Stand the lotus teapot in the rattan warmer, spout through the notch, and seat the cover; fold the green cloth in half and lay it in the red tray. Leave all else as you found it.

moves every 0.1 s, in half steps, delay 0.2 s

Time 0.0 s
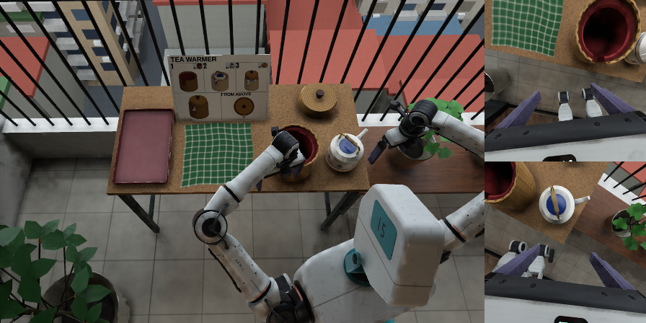C564 R626772387500600500593500537128e683705338 L526774362500600500593500537128e474718308

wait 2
R504500501
R510498502500504500500
R518496502501506502500
R524496504501506502500e518506484
R528496502501508502500e517504481
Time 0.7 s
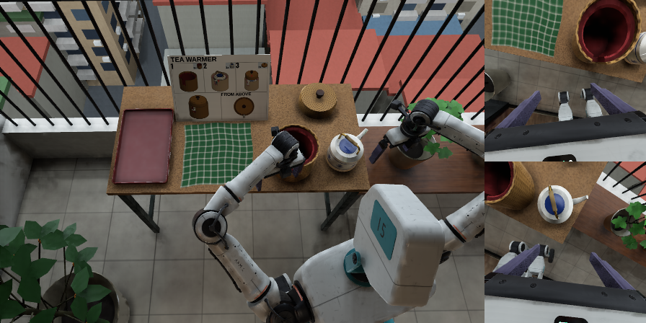C564 R627772387500600500594500535128e684706338 L526774362500600500593500537128e474718308

R532494503503510505500e521510478
R536496502503510505500e526516475
R541498501501512504500e528520476
R543502500501512506500e528524476
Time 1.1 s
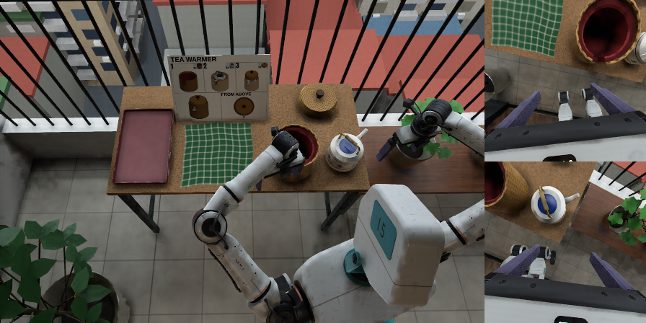C564 R634771388496600502596503529128e688708334 L526774362500600500593500537128e474718308

R544504498500512508500e531528474
R542508497500512508500e530532476
R538512497498512508500e530536478
R534516494498510510500e529542482
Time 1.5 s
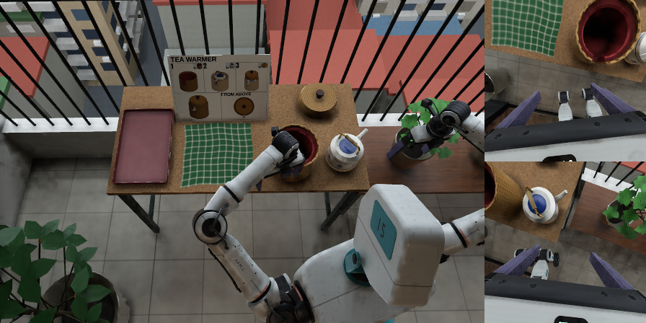C564 R642771387491600503597508521128e695714328 L526774362500600500593500537128e474718308

R530520493497508512500e528548484
R522526493497506512500e526552487
R512530494495504511500e519552496
R503530495493500511500e516554504
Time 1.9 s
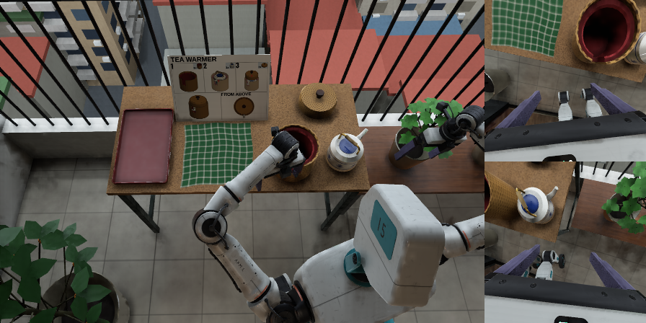C564 R650775386483598503598517513128e702724323 L526774362500600500593500537128e474718308

R497530495495498511500e512556509
R486530497495496511500e509558514
R478530499493492511500e503554523
R471528501494490509500e497550530
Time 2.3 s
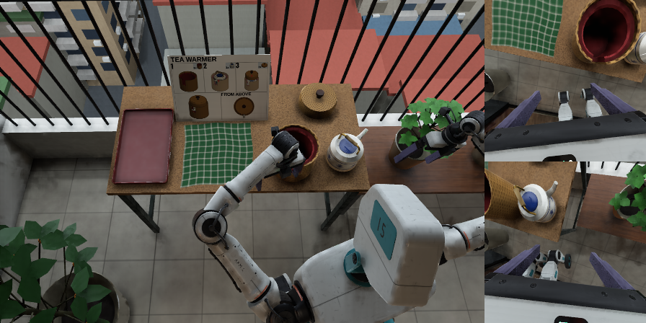C564 R651781385473596499596527512128e706736323 L526774362500600500593500537128e474718308

R465524502497488505500e494544536
R458520503499484504500e488538540
R456516504500482502500e484534543
R458512505500482500500e479526544 Le500502500
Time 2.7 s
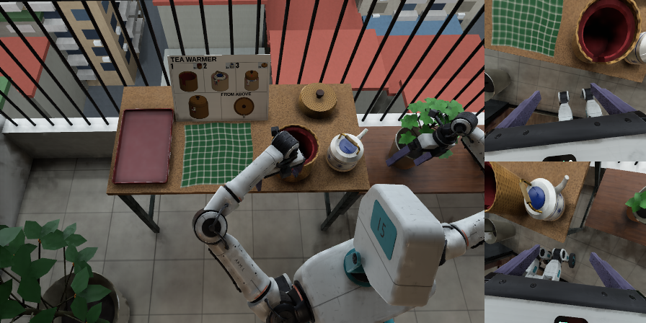C564 R643788385467594493592534519128e706747330 L526774362500600500593500537128e474718308

R456506504500482498500e479516544
R455500506503480495500e473504547 Le502498500
R459500507504480493500e475500546
R465494508506482491500e472492541 Le502500500
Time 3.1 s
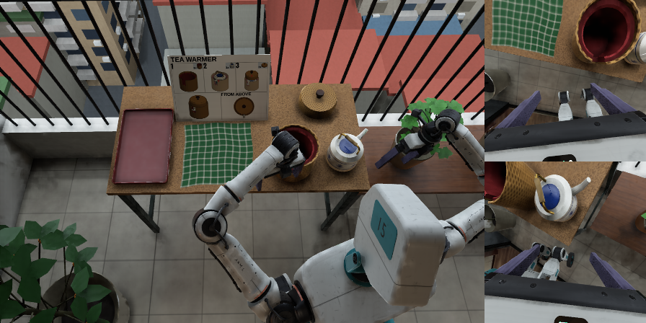C564 R634790386469594488589533532128e701753339 L526774362500600500593500537128e474718308

R470492505505484489500e473486535
R474488506507486487500e472482532
R478488507507486487500e475476527
R482488508509486488500e476476525
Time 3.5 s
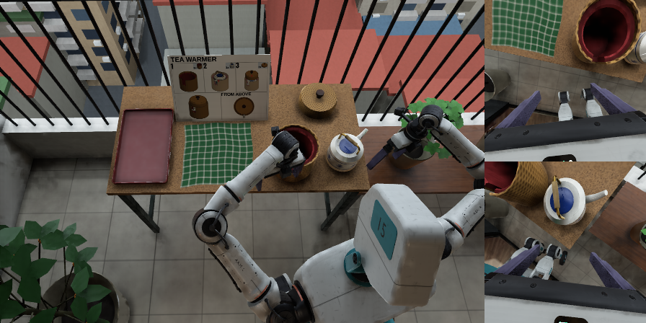C564 R627789388477597488586526544128e695751349 L526774362500600500593500537128e475717308

R486486509509488488500e479472520
R490486508507490487500e479472518
R494484509507492489500e482476514
R496486507507494489500e485478511
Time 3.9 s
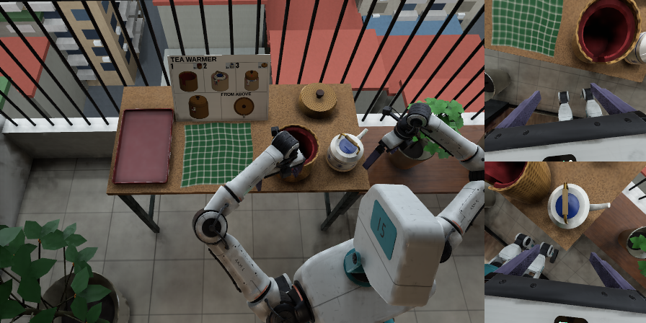C564 R623786390489599493583513555128e689746355 L526774362500600500593500537128e475718308

R497488505506496491500e486478509
R497490505506496493500e491480504
R499492506506498493500
R500494502503498495500
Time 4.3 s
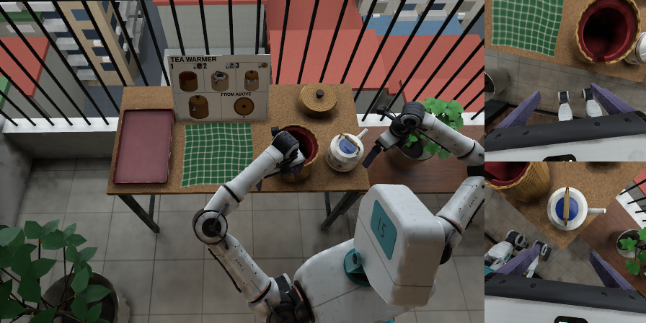C564 R622783391497600498581504559128e686740357 L526774362500600500593500537128e475718308

R500496500
hold
hold
hold
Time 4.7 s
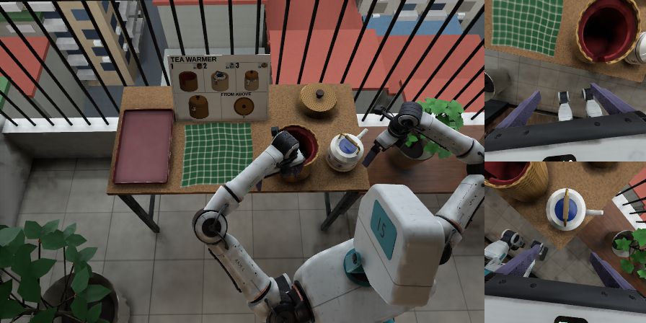C564 R622782392500600500580500560128e684738358 L526774362500600500593500537128e475718308

R503496495500500500481 L488500499
R505488487500500500460 L474500498
R507480477500502500460 L460500497
R510478474500502500460 L451498497
R509482478500500500460 L455498498
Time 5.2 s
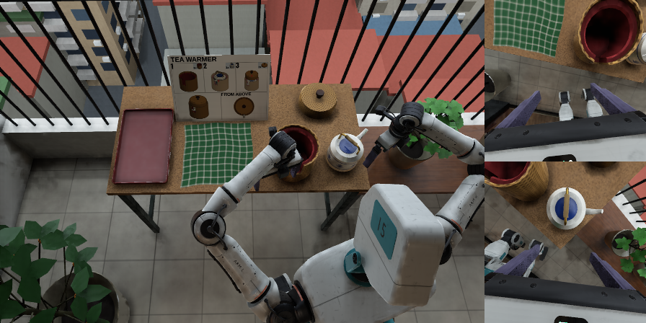C564 R622781390500600500580500560122e685738358 L523774362500600500593500537128e473718306

R506486483500500500472 L467500499
R504492493 L482500500
hold
hold
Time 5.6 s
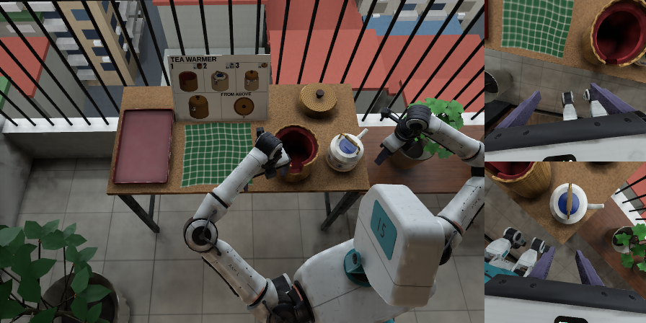C564 R624777386500600500580500560054e687738356 L514774361500600500593500537128e468720303

hold
B501500501
B510500506
B524500514
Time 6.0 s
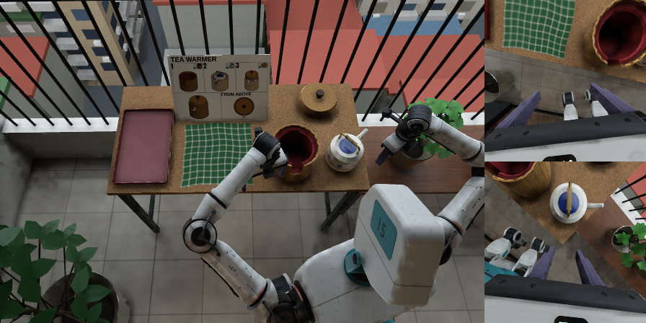C564 R624776385500600500581500559054e687738356 L513774361500600500593500537128e468720302

B539501522
L497504503 B546501526
B545501526
B535501521
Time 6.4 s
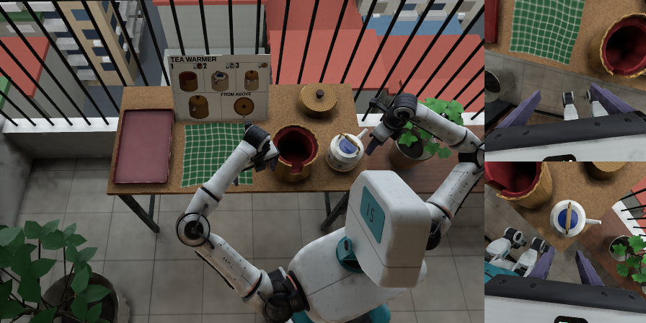C564 R616776396500600500578500562054e680738368 L506774367500600500591500541128e463720307

L502498499 B520500512
hold
hold
hold
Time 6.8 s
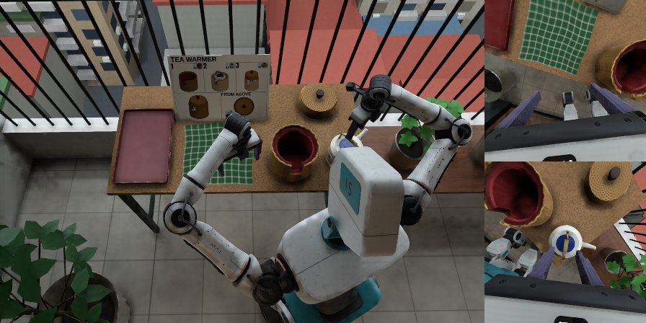C564 R601776413500600500574500567054e667738389 L493774377500600500589500546128e454720313

hold
hold
hold
R500508500
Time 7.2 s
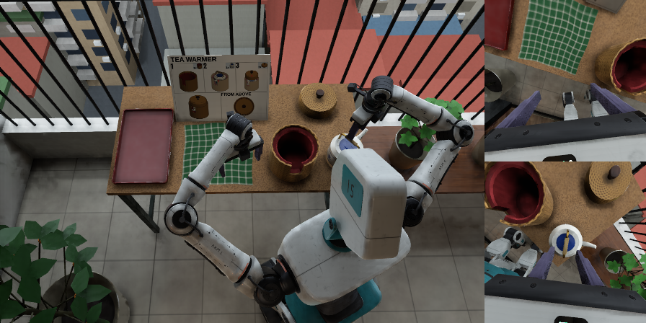C564 R602776412500600500574500567054e667738388 L493774376500600500589500546128e455720313

R500520500500500500497
R500534500
R500546502
R501554502500500500493
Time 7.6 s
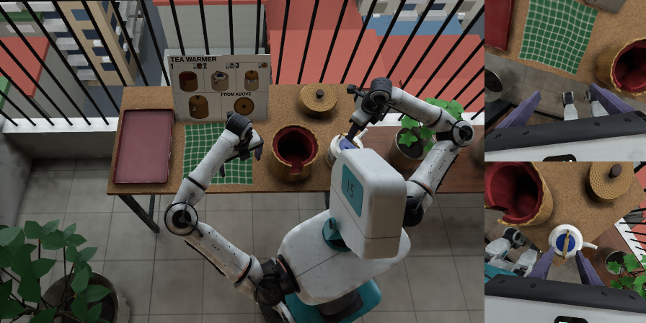C564 R602779412500600500574500567053e668738388 L493774376500600500589500546128e455720313

R501556502500500500486
R500548500
R500538500
R500526500
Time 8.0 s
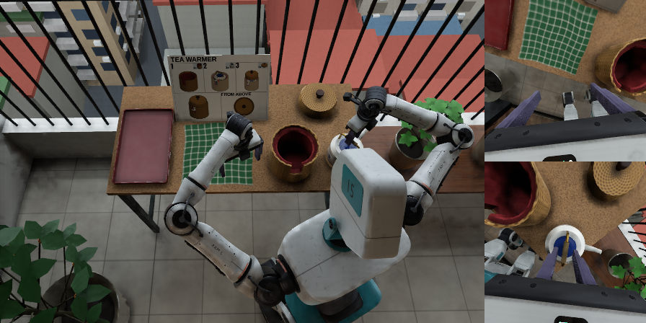C564 R602790412500600500574500567037e670743387 L493774376500600500589500546128e455720313

R500516500
hold
R500500500500500500497
hold
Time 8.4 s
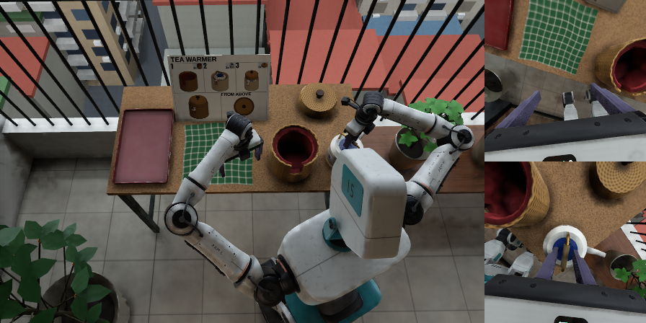C564 R602796412500600500574500567037e671745387 L493774376500600500589500546128e455720313

hold
hold
hold
hold
hold
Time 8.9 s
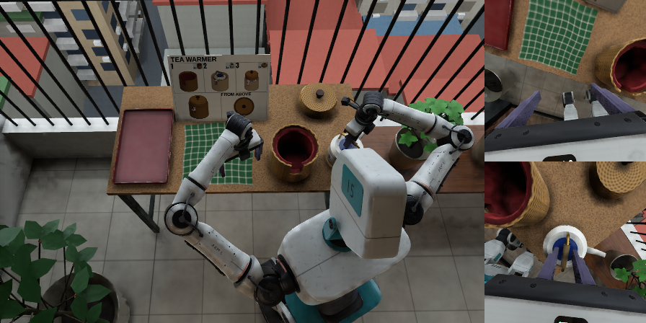C564 R602796412500600500574500567034e671745387 L493774376500600500589500546128e455720313

R500500500500500500466
hold
hold
hold
R500498500
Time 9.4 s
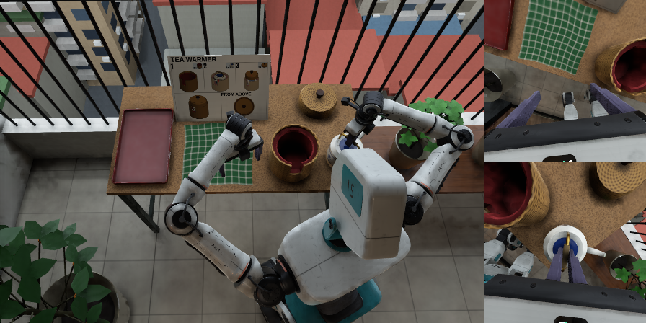C564 R602796412500600500574500567013e671745387 L493774376500600500589500546128e455720313

R500494500
R498482500500504500500
R498468500500512500500
R496452499502520500500
R494434499501526502500
R490420500501534502500e484466507
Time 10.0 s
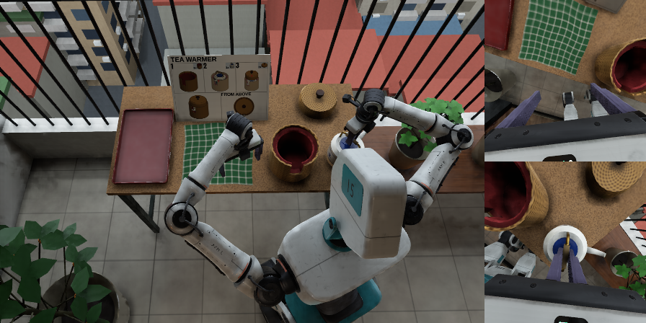C564 R602792412500600500578500562013e670744387 L493774376500600500589500546128e455720313

R488414499500544500500
R488410499500552500500
R486410499502554500500e475446502
R480418497502556500500e478430491
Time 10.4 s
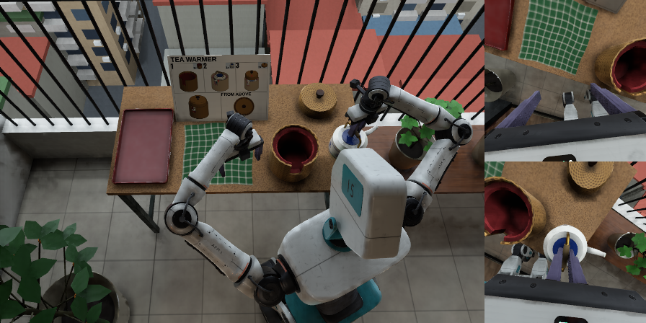C564 R600775412500600499593500536013e666737389 L493774376500600500589500546128e455720313

R474428498502556500500e475426486
R466442498502556500500e473430485
R456456496502556500500e465442492
R448470496500556500500e459456499
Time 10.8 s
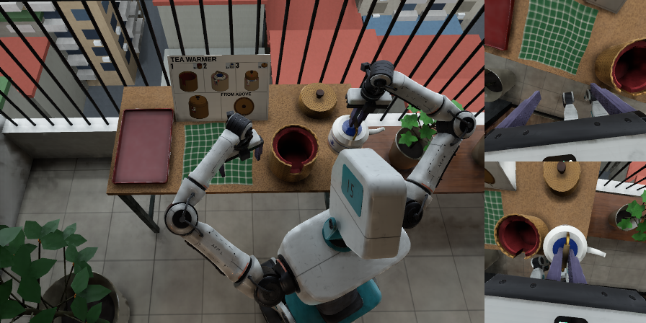C564 R595758411500600500600500493013e660724388 L493774376500600500589500546128e455720313

R439484496500556500500e454464504
R435492495502556500500e452468503
R434494493502556500500e450470503
R432494492500556500500e446470502
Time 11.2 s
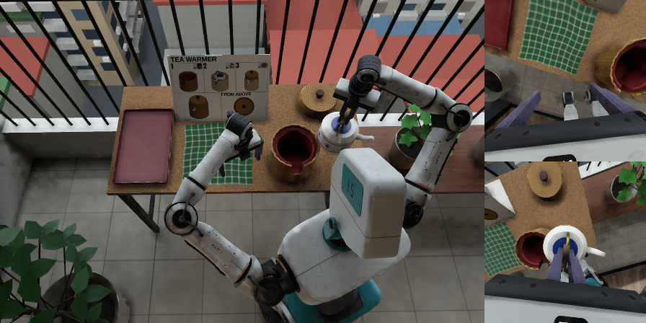C564 R582754411500600500587500451013e651713388 L493774376500600500589500546128e455720313

R432494494500556500500e445472499
R433496497500558500500e443474497
R433496495500558502500e444476495
R436494493502554500500e444478493
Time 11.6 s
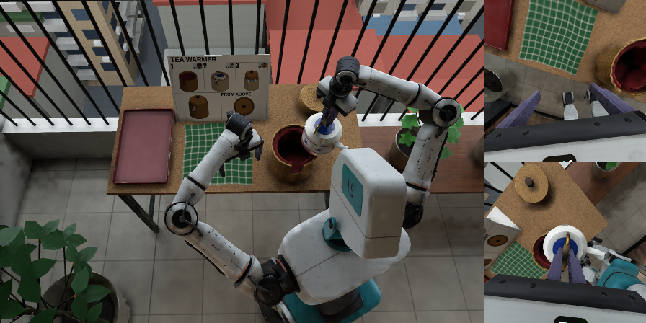C564 R567754409500600500558500419013e639706389 L493774376500600500589500546128e455720313

R440494494502548500500e447482492
R449494496500542500500e453486491
R460496497500534500500e463488491
R472496498502526500500
